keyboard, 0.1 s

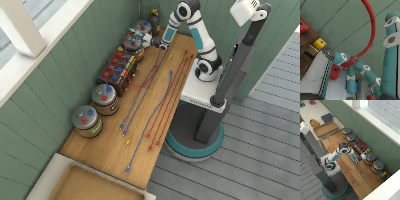R -128 1147 1237, -93 10 36, 37 6 93, 13, tips 0 -14 142, 100 -32 140, 8 12 143, -6 13 142, -110 -36 130. Base. Camera 1395, 0 86 51, 100 0 0

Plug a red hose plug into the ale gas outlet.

> a1 r3 s4 x12
